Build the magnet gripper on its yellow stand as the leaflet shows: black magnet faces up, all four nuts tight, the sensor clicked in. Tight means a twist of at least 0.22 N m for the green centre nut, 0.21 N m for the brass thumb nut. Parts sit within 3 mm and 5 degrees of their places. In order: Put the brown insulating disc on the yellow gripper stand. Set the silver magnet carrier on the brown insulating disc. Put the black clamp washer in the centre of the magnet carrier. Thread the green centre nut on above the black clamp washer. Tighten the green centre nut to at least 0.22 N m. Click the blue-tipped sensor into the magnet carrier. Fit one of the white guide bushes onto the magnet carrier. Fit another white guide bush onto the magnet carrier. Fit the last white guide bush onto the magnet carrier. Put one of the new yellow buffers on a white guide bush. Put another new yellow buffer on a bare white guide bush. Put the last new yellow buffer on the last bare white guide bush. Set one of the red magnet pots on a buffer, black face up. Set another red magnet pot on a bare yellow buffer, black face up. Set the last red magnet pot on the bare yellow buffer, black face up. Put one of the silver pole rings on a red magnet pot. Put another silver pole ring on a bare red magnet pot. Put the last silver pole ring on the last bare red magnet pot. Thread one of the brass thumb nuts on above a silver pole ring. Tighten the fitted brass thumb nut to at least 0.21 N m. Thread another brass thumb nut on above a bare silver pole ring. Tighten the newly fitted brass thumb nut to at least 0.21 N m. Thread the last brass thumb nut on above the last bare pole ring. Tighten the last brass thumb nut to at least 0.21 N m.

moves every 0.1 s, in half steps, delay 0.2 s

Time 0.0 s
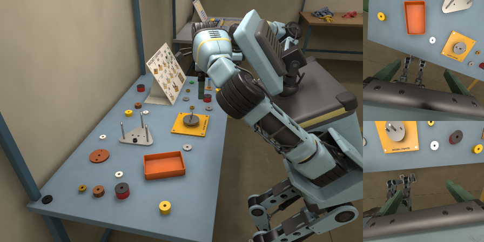C533 R563627547499600500508500600110e635583574 L515607464501600500507500600110e535573393

hold
L490508487500494500500
L475520464500486500500
L459532442500478500500
L451540427500472500500
L447544422500470500500
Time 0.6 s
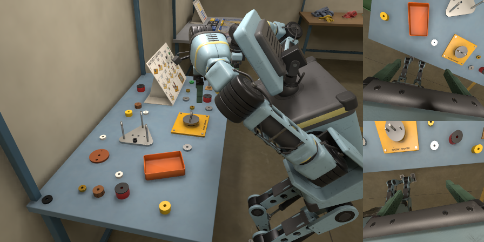C533 R563627547499600500508500600110e635583574 L510611458500600500498500600110e532575386

L447546422500468500500e489520430
L446548423500468500500e493520435
L446550423500468500500e495522439
L448552425500470500500
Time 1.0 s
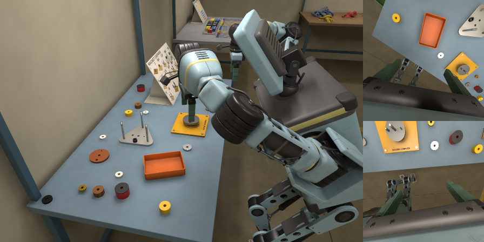C533 R563627547499600500508500600110e635583574 L500620443500600500477500597110e530579375

L449554423500468500500
L449552426500468500500
L449556426500468500500
L449556429499470502500
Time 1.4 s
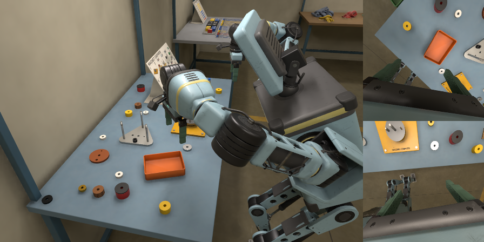C533 R563627547499600500508500600110e635583574 L489631426501600501454500589110e529585362

L451558427499470502500e502524463
L451560430500468500500
L451562430500468500500
L451564430500468500500
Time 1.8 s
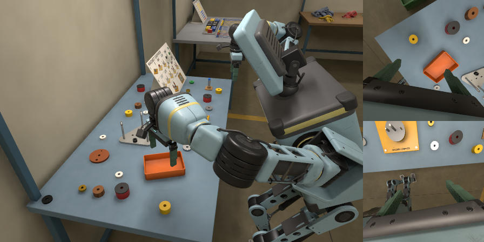C533 R563626547499600500508500600110e635583574 L477645408500600500433500574110e528593351

L453564431499470502500
L454564433499470502500
L454566433500468500500
L454568433500468500500
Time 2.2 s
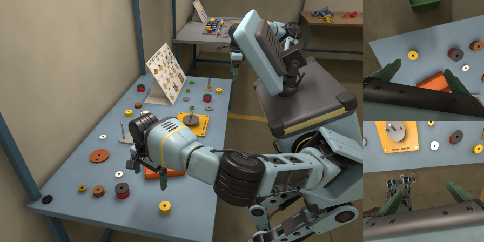C533 R563627547499600500508500600110e635583574 L468658395500600500419500559110e528599347

L454568435499470502500
L461560443499474502500e490530502
L468546457500480500500e493524505
L481528472502486501500e495512503
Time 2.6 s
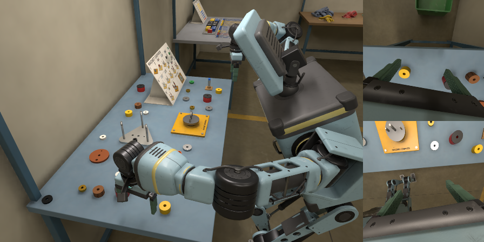C533 R563627547499600500508500600110e635583574 L458674379501600500407501536110e526609345

L493510489e497502500
Le498502499
hold
hold
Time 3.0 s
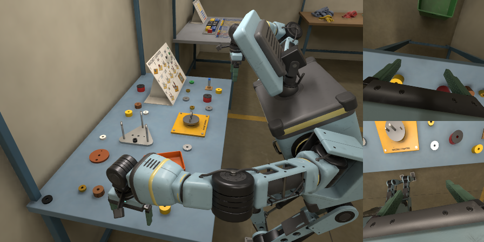C533 R563626547499600500508500600110e635583574 L455677375500600501405500530110e525611345

B503498497
B512493491
B523486482
L493502505 B534479473
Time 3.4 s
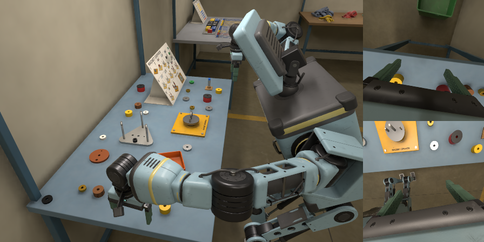C533 R563626547499600500509500600110e635583574 L455677377500600501405500531110e525611345

B542474465
B548470461
B552467458
B553467457
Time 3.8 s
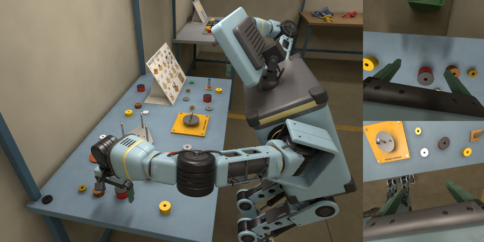C533 R558627563499600500517500598110e632583582 L434678403500600501408500539110e505611362

B550468459
B545471463
B539475468
B530482475
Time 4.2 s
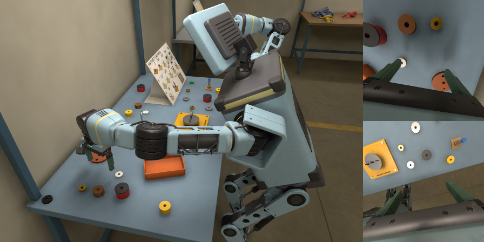C533 R552627590499600500531500595110e628583599 L407678448501600500414500551110e469611402

B520488484
B508495493
hold
hold
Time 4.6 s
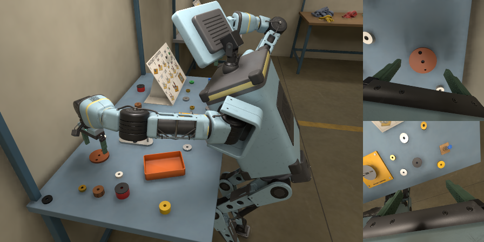C533 R551627600499600500536500593110e628583605 L399678466501600500417500556110e458611417

hold
hold
hold
hold
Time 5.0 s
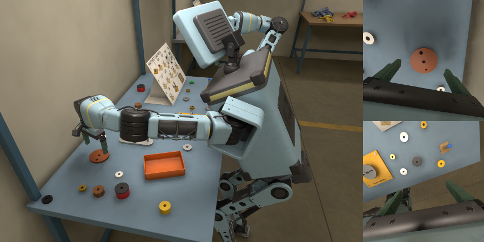C533 R552626599499600501536500593110e628583605 L400677465500600501417500556110e458611416

hold
hold
hold
hold
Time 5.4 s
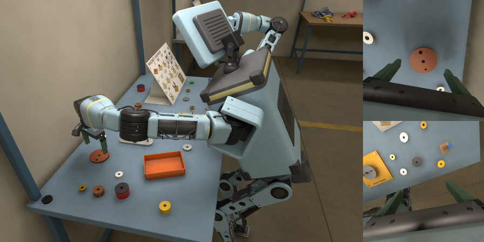C533 R552626599499600501536500593110e628583605 L400677465500600501417500556110e458611416

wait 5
L500516503
L502534507
L502546504
L500546500
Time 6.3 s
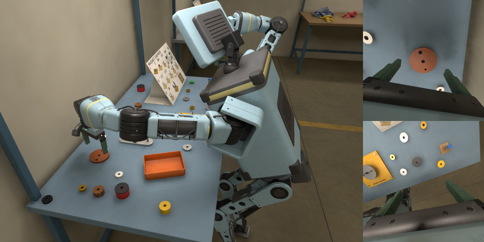C533 R552627599499600500536500593110e628583605 L400680466500600501417500556110e458613417

L500542500
L500534500
L500520500
hold
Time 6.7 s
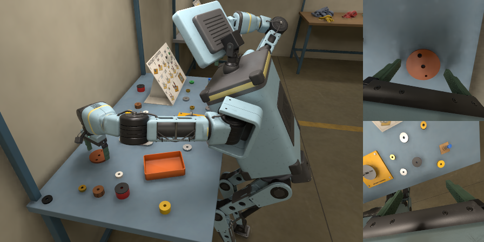C533 R551627599499600500536500593110e628583605 L400688466500600500417500556110e457616417

hold
L502500501500502500468
hold
L500500500500500500500
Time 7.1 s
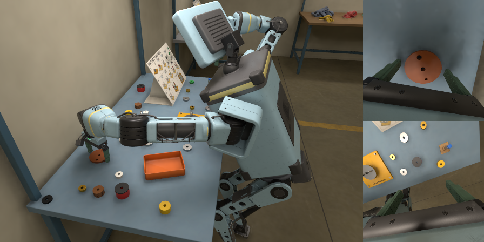C533 R551627599499600500536500593110e628583605 L400691466500600500417500556109e457618417

hold
hold
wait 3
L500470500
L502436501
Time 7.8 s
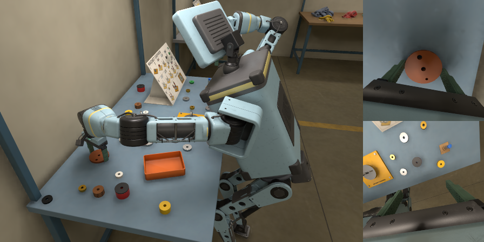C533 R551627599499600500536500593110e628583605 L400691466500600500417500556089e457618417

L505410504500502500500
L513402506
L530404517500502500500e512446492
L550418527500504500500e514448488
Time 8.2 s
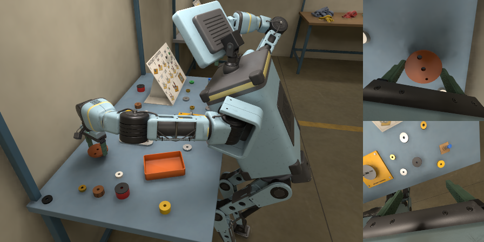C533 R551627599499600500536500593110e628583605 L401677467500600500418500557089e458610416

L570442541e513458490
L582464548498504499500e512470492
L590476551e508474499
L592482551501502498500e508476499
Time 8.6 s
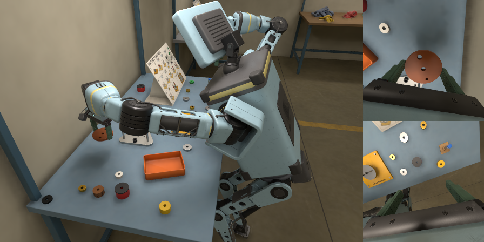C533 R552627599499600500536500593110e628583605 L413661474500600500419500559089e461600414

L591486553501502498500e507476508
L593490554501504498500e505478517
L593490554
L593494554500502500500
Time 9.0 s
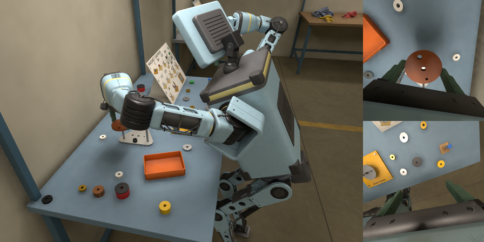C533 R551626599499600500536500593110e628583605 L430658483500600500420500560089e463596414

L593494554500502500500
L593496554
L591498553501504498500e507476546
L591502553
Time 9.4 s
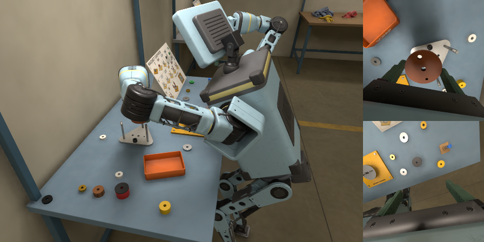C533 R551627599499600500536500593110e628583605 L452656497500600500422500562089e463591422

L591504553500502500500
L594506552498502499500
L592506551498504499500e515482568
L593508554e519482572
